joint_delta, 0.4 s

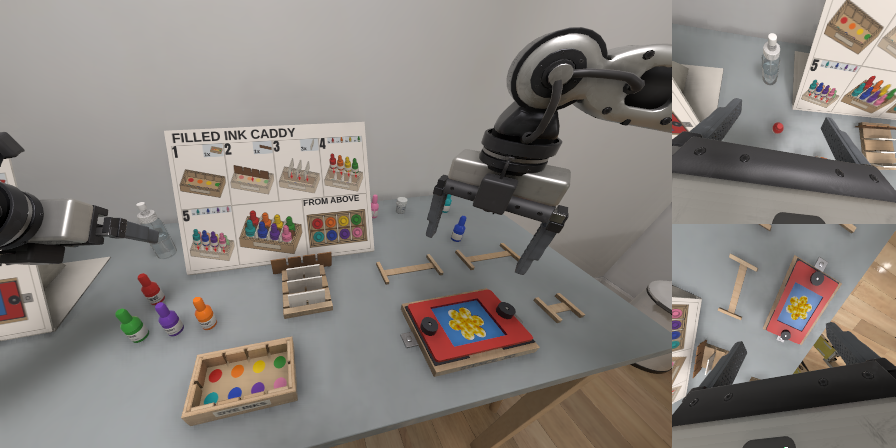R joints 118 58 -99 116 -70 97 -77, 370 -230 172, 0 1 -100, -71 -71 0, 110. L joints 106 82 -95 129 67 -68 -129, 455 313 159, 67 -2 -74, -2 -100 0, 110. Torso joints 325. Base. Head -6 35. Camera 127 -9 395, 81 -8 -58, -10 -100 0

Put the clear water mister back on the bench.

R500500500500500500500501 L589472475501602414499501 B500500500
